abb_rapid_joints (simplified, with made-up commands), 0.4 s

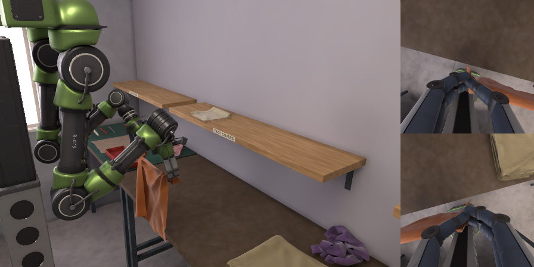R joints 6 -18 146 41 -108 110, 352 -183 1096, 21 -4 -98, -18 -98 0, 0, tips 0 -6 143, 12 4 144, -12 7 146. L joints -19 -15 145 29 -97 127, 354 86 1097, 21 3 -98, 17 -98 0, 0, tips 0 5 146, 12 -4 147, -12 -6 148. Torso joints 758. Base. Camera -125 -1083 1607, 52 79 -33, 83 -55 0
T_ROB_R: MoveAbsJ [6.3,-17.8,146.2,41.5,-107.6,109.7], v10, fine, tool0;
T_ROB_R: g_MoveTo 0.0;
T_ROB_R: Set_thumb [0.0,-5.6,142.9];
T_ROB_R: Set_index [11.5,3.6,143.6];
T_ROB_R: Set_middle [-11.5,6.7,145.6];
T_ROB_L: MoveAbsJ [-18.8,-15.3,144.5,29.4,-97.1,126.6], v10, fine, tool0;
T_ROB_L: g_MoveTo 0.0;
T_ROB_L: Set_thumb [0.0,4.8,146.3];
T_ROB_L: Set_index [11.5,-4.4,146.5];
T_ROB_L: Set_middle [-11.5,-5.7,148.4];
Set_torso [757.8];
Set_base [0.0,0.0,0.0];

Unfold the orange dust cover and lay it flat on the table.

T_ROB_R: MoveAbsJ [6.4,-27.8,141.3,39.0,-92.4,96.5], v150, fine, tool0;
T_ROB_R: g_MoveTo 0.3;
T_ROB_R: Set_thumb [0.0,2.7,138.3];
T_ROB_R: Set_index [11.5,-0.5,141.7];
T_ROB_R: Set_middle [-11.5,-3.1,141.4];
T_ROB_L: MoveAbsJ [-22.0,-24.7,139.6,25.4,-79.8,119.1], v150, fine, tool0;
T_ROB_L: Set_thumb [0.0,-13.3,137.1];
T_ROB_L: Set_index [11.5,7.3,140.9];
T_ROB_L: Set_middle [-11.5,11.6,140.5];
